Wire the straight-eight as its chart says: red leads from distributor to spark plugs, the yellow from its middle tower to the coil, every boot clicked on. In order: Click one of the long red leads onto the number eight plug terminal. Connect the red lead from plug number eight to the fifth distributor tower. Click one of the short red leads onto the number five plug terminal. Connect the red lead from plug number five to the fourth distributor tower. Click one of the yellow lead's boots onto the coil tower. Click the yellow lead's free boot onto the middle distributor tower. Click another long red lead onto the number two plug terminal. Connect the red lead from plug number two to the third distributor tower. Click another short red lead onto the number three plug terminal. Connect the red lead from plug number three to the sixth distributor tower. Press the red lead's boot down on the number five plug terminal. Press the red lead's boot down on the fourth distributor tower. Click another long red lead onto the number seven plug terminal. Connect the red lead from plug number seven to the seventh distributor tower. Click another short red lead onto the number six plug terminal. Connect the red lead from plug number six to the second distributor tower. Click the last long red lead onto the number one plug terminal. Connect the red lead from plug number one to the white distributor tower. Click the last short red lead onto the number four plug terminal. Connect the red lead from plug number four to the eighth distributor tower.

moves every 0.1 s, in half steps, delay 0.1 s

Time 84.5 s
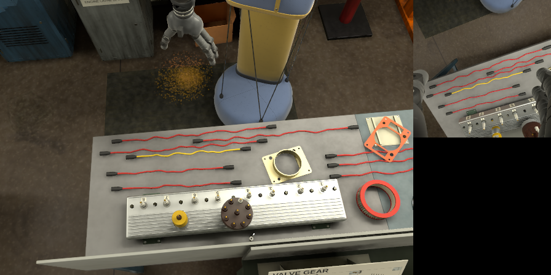C566 R480730434501600499595499468152t500408677i515590678m485590678e408618513

R504500501
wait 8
Rt500501500i500499500m500499500
R503502503500492500500t500509500i500491500m500491500
R503502503500482500500t500512500i500488500m500488500
R503500503500468500500t500511500i500489500m500489500
R503500503499456501500t500509499i500490499m500490499
R503500503499452501500t500507499i500489499m500489499e503492506
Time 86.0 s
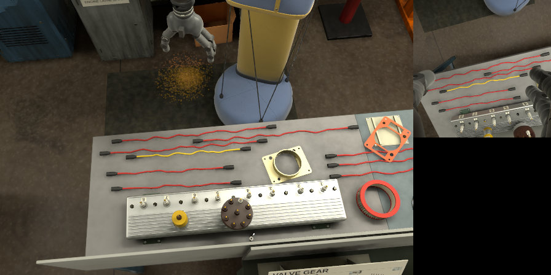C566 R480731434501600499598499481136t500420677i515578679m485578679e408618513

R504500501500454500500t500506500i500489500m500489500
R504500501500464500500t500506500i500488500m500488500
R503502503500478500500t500507500i500488500m500488500
R501500501500490500500t500508500i500488500m500488500
Rt500508500i500488500m500488500
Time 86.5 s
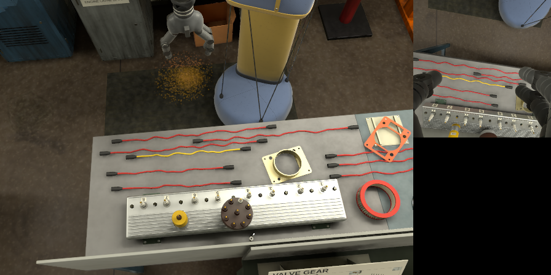C566 R480731434501600499598500518109t500430677i515561678m485561678e409617513

R504500501t500509500i500488499m500488499
Rt500509500i500488494m500488494
Rt500509500i500488488m500488488
Rt500509500i500487484m500487484
R506502503t500510499i500489488m500489488
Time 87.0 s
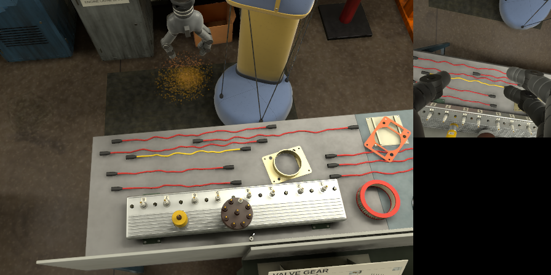C566 R480730434501600499598499519076t500443677i515542672m485542672e409617513

Rt500512492i500489493m500489493
Rt500512487i500490498m500490498
Rt500512484i500494499m500494499
Rt500511489i500496500m500496500
Rt500509494i500498500m500498500
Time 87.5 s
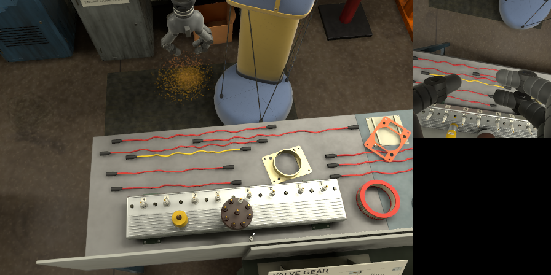C566 R480731434501600499598499519042t500461665i515526660m485526660e409617513

Rt500507498
Rt500506500 B501502500
Rt500505500 B503510499
B506521498
B509533498
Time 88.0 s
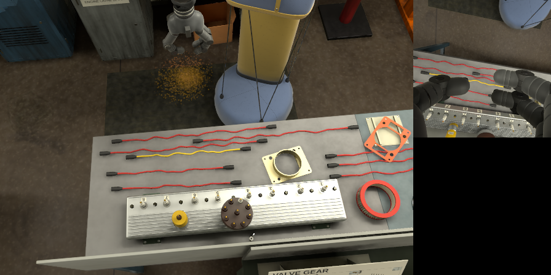C566 R481731434501600499598499519028t500473659i515524660m485524660e410617512

B512543497
B514551497
B515557497
B517560496
B517560496
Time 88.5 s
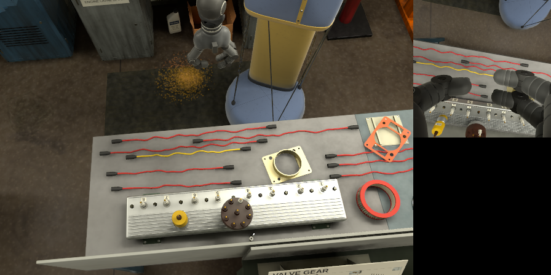C566 R500731420500600500598500518027t500474658i515524660m485524660e430617501

B517559496
B516555496
B514549497
B511540497
B509531497
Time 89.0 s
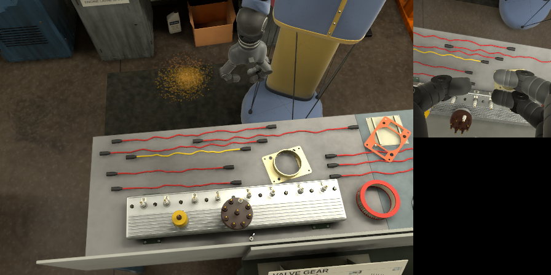C566 R527731402500600499599500516027t500474658i515524660m485524660e454618486

B506520498
hold
hold
R502500507
hold
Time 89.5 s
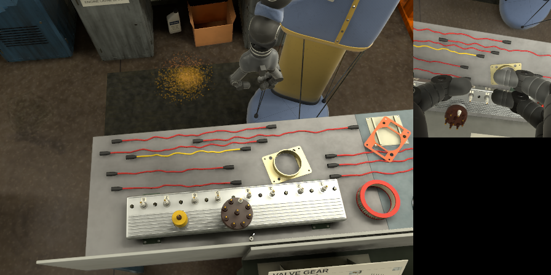C566 R534730397500600499599500516027t500474658i515524660m485524660e462617482

hold
hold
hold
hold
hold
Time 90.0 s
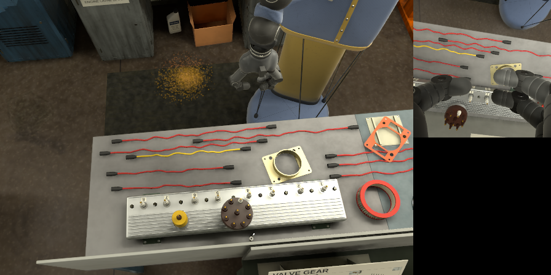C566 R534731397500600499599500516027t500474658i515524660m485524660e463617481

hold
R487508502500496500500
R473518499500492500500
R450530497500486500500
R432540496500480500500
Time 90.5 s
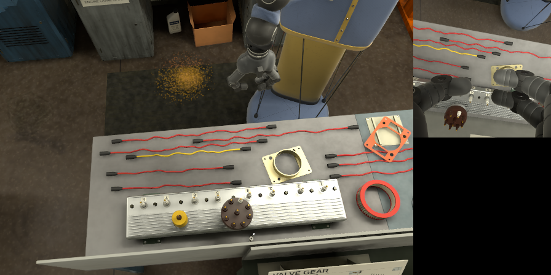C566 R531733397500600499598500519027t500474658i515524660m485524660e461618482

R418548497500476500500e474534498
R415552497499474501500e476534499
R414552495499474501500e477536498
R413552493499474501500e477538495
R413552493499472501500e479536494
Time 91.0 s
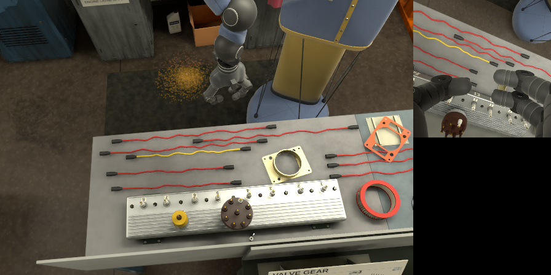C566 R509746395501600500591499541027t500474658i515524660m485524660e452628487

R413554493499472501500e473554488
R412554494499474501500e466566492
R412554494499474501500
R412552494499474501500
R415552494499474501500e481550488
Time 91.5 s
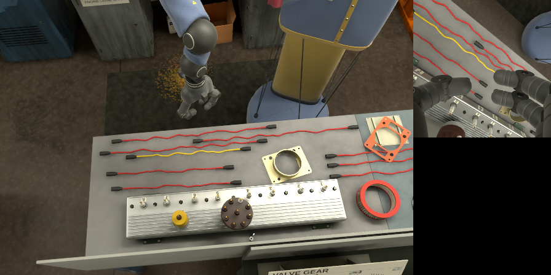C566 R485761392501600500578499563027t500474658i515524660m485524660e443642491

R413554493499472501500e477562486
R413552493499474501500
R413552493499474501500e487550479
R413552493499474501500e485556481
R413554493499474501500
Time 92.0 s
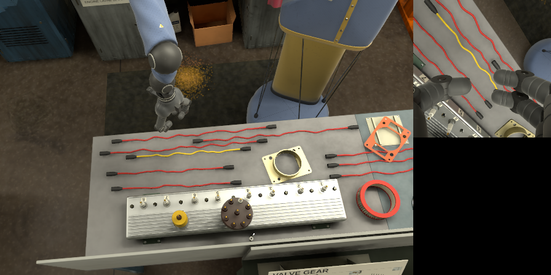C566 R461776390501600500559499581027t500474658i515524660m485524660e437656493

R413554493497474503500e492546476
R413554493497474503500e491554475
R413552493497474500500
R413552493497472500500e499544463
R415552491499472501500e499550463
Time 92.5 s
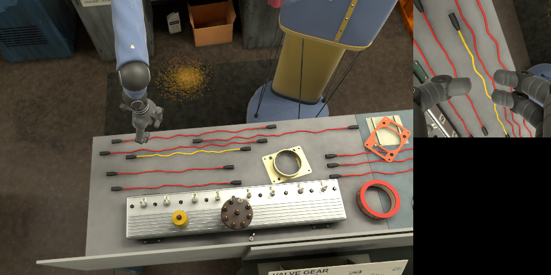C566 R436791387501600500537499593027t500474658i515524660m485524660e433668493

R413554490499474501500e503548453
R412554491497474503500e503550456
R415554491497474503500e506548453
R415554491499474501500e508552447
R418554491499476501500e511556442
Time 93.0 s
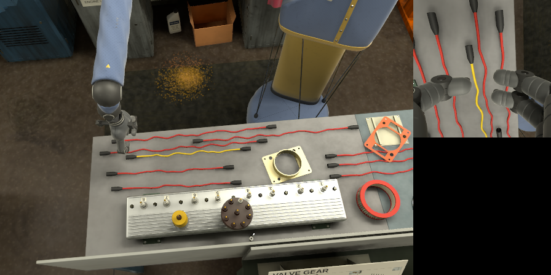C566 R412806385500600501511499599027t500474658i515524660m485524660e432680487

R422558492499478501500e515556434
R433562492497484500500e517562436
R450566494e517568442
R467554497497498503500e517554450
R482532499e516536460
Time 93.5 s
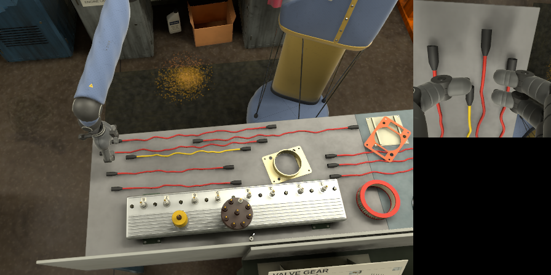C566 R392822383501600501494499600027t500474658i515524660m485524660e434695478

R494512500
R500504503
hold
hold
hold
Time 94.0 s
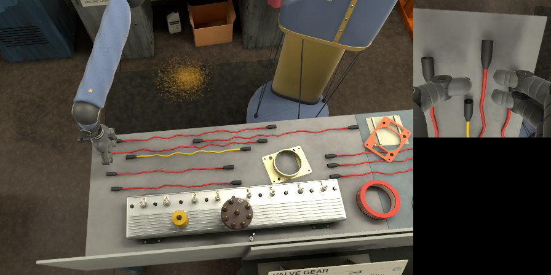C566 R389827383500600500494500600027t500474658i515524660m485524660e434698477

hold
R499502501
R497502503
hold
hold
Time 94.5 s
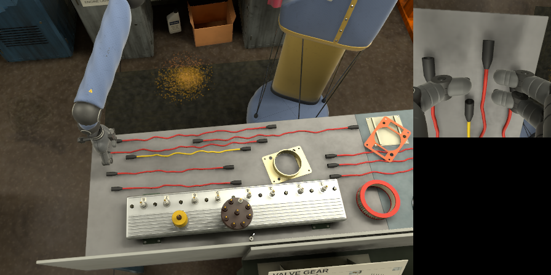C566 R389827382500600500494500600027t500474658i515524660m485524660e434698476

hold
R479520505t500504500i500495500m500495500
R461540507
R461544507500498503500i500495500m500495500
R469536507t500503500i500495500m500495500
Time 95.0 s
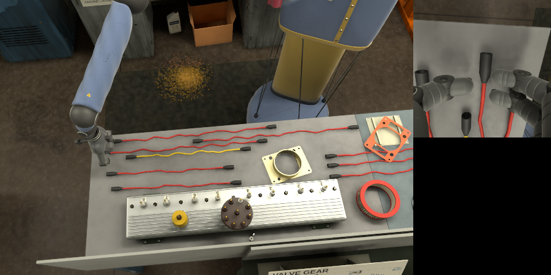C566 R384833383500600500494500600020t500478659i515520660m485520660e436701473

R482526505t500503500i500495500m500495500
R495518506t500503500i500495500m500495500
R500508506t500499500i500499500m500495500
R500508506t500503498i500497498m500497498
Rt500513493i500490495m500491495
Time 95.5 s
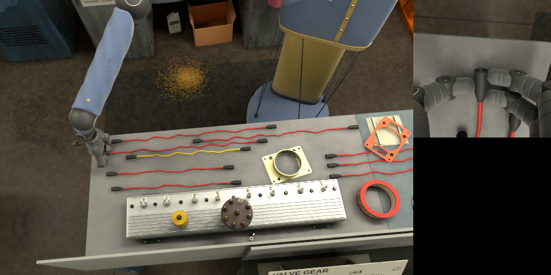C566 R380837383498600500493500600013t500479658i515516660m485514660e437705470

Rt500521487i500484491m500485491
Rt500522486i500482490m500484490
Rt500522487i500481490m500482491
R502500504t500521488
R502494504
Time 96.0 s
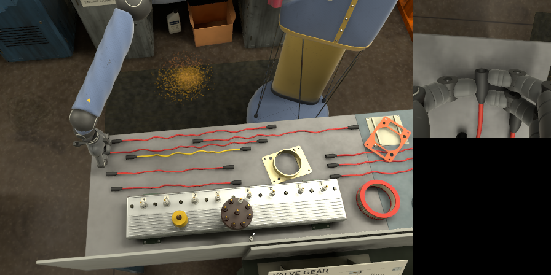C566 R380838383498600500493500600009t500482656i515515659m485514658e437705470

R499488504m500482490
R499480504
R502468504
R502460504
R502466504
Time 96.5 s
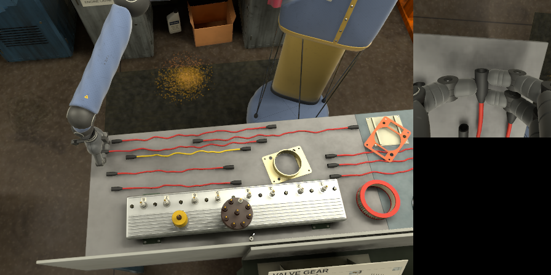C566 R380832383498600500493500600009t500483657i515515659m485514659e436703472

R500476503
R499490504
hold
hold
R500500503
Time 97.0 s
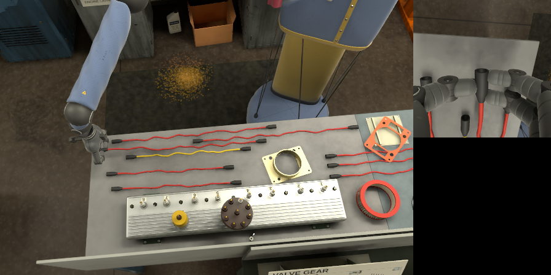C566 R380828383498600500493500600009t500483657i515515659m485514659e436700473

hold
hold
R502498504
R500498506
hold
hold
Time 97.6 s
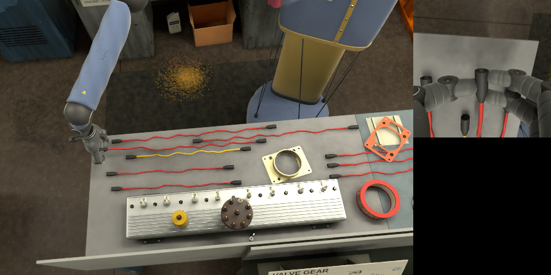C566 R380827384498600500493500600009t500483657i515515659m485514659e435699473

hold
R506494503496506499500
R514486502489512497500
R524476501479520496500
R532466498470530494500
R540460496464536491500
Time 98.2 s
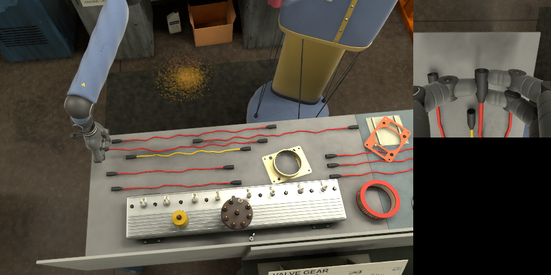C566 R383825383499600492502508600009t500483657i515515659m485514659e432698484

R542458493463536487500
R544458492461536483500
R544460489461536480500
R543464483461534477500
R543468472460532476500e497520555
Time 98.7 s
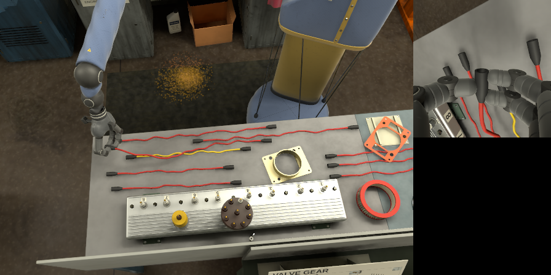C566 R395813379501591459538538585009t500483657i515515659m485514659e426702517

R546476461460532473500
R551480452461530471500
R552486448461528469500
R549484445461528466500
R548484446462524464500
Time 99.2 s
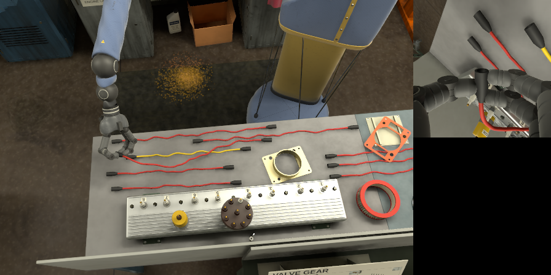C566 R407805366504570429570549553009t500483657i515515659m485514659e426708531

R549486445462522464500
R549486445461520463500
R549486445462518461500e503548456
R547486445462516461500t500520488i500481489m500481489e504550443
R546486442462512461500
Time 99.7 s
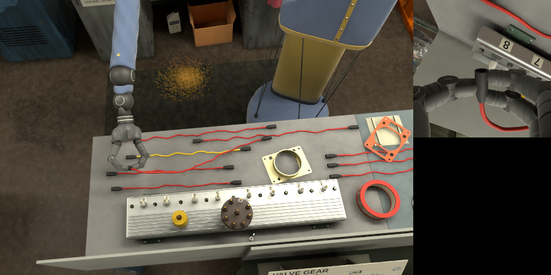C566 R420800350506541409592533521009t500483657i515514659m485514659e426717529

R538494445468508464500
R530500448472506471500
R518502449478504477500
R513506449482502481500
R508508445484502482500
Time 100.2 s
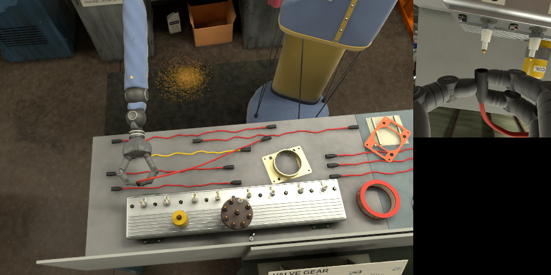C566 R429797334507513401599508509009t500482657i515514659m485514659e429730516

R506508445485502483500
R504508455487502488500
R505506469490502490500
R501502484
hold
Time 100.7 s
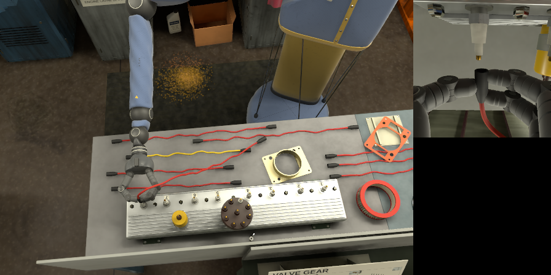C566 R431799320508500400600495508009t500482657i515514659m485514659e433742503

hold
hold
hold
hold
R499500501
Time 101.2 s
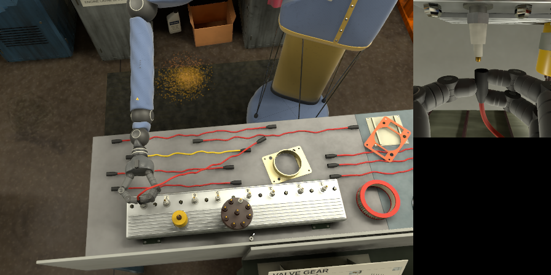C566 R431799320507500400600495507009t500482657i515514659m485514659e434743502

R499500501
R499500501
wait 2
R495508506500500497500
R492516509e509512476
R493518507
R497516503
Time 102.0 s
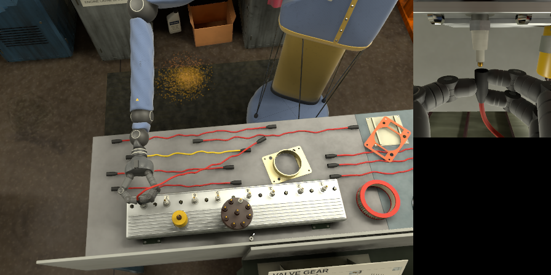C566 R430801320507500400600494507009t500482657i515514659m485514659e434743501

R502520504501500499500
R499518504
R499520504
R500524503
R500528503
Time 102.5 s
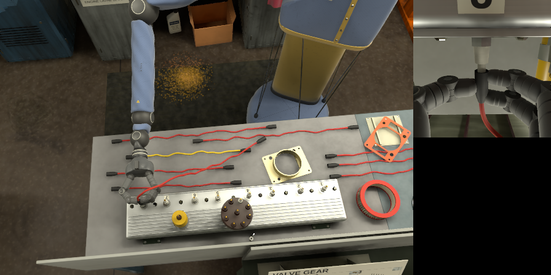C566 R430805321507500400600494507009t500482657i515514659m485514659e435745500

R500524503
R500524503
Rt500521487i500481490
hold
hold
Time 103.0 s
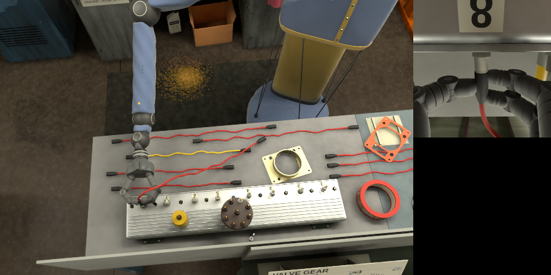C566 R430807321507500400600494507009t500483657i515514659m485514659e436747499

R499506501500500500500t500516491i500486493m500486493
R499500501t500506497i500495498m500495498
R499500501t500499500i500501500m500501500
Rt500498500i500501500m500501500
Rt500497500i500502500m500502500
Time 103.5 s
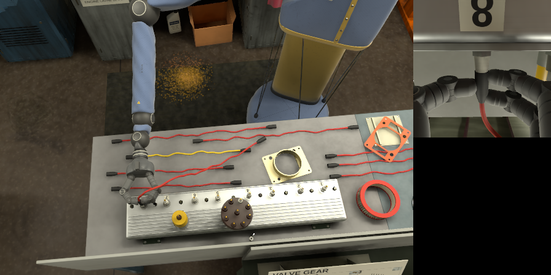C566 R430807321507500400600494507011t500482657i515516660m485515660e435746500

R500498503t500496500i500503500m500503500
R499496516t500493501i500507500m500508500
R497496530t500495501i500507500
R496494543t500498501i500505500m500505500
R496490551i500502500
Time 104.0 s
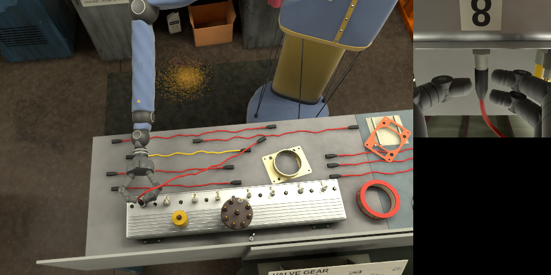C566 R429807323507500400600494507025t500475658i515522660m485522660e434746503

R493488565e491486533
R495484581e487476546
R505482588506500497500
R521480586513500493500
R543482579521500487500
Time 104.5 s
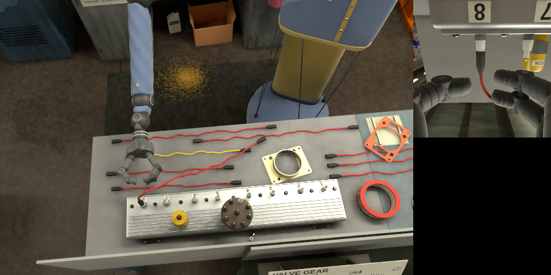C566 R429803342506502400600493506026t500475658i515524660m485524660e430737520

R561482572531500482500
R573482566538502481500
R578484566540502478500
R580484564540504478500
R577484564540506480500e498456526
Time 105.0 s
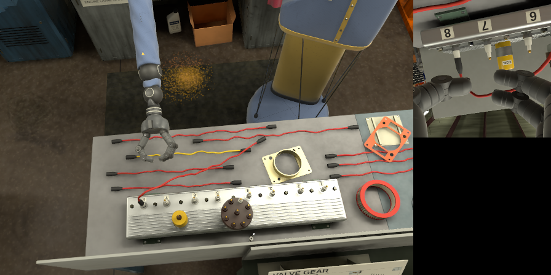C566 R446799362506529404597475499026t500475658i515524660m485524660e428721541

R578484563542508482500
R578484563543510480500
R578488560542512482500
R581492554541514483500
R585504544539514485500
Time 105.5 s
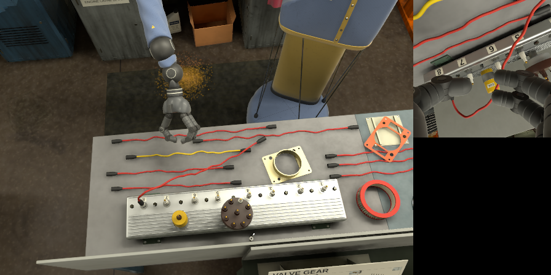C566 R468796379505561421590462477026t500475658i515524660m485524660e428711549

R587512533538514486500
R593522521536516488500e491512370
R594528514535516492500e496514347
R594530512535516492500e505516334
R597532511535518492500e512514327
